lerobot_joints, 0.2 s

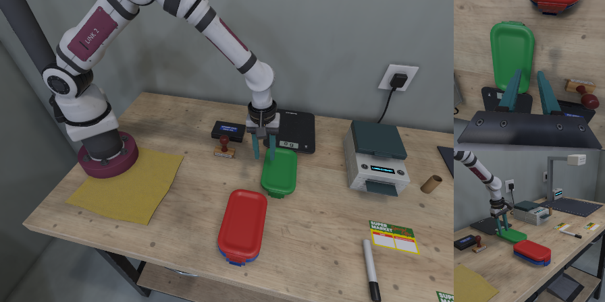R joints 37 45 90 -13 43 -92, 387 -292 65, 10 -9 -99, -71 69 -14, 32. Camera 53 -642 567, 36 60 -72, 86 -52 -1
{"j1.pos": 36.5, "j2.pos": 44.5, "j3.pos": 90.5, "j4.pos": -12.6, "j5.pos": 43.0, "j6.pos": -92.2, "grip.pos": 40}

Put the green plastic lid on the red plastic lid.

{"j1.pos": 36.8, "j2.pos": 46.2, "j3.pos": 89.9, "j4.pos": -12.1, "j5.pos": 41.6, "j6.pos": -92.1, "grip.pos": 40}
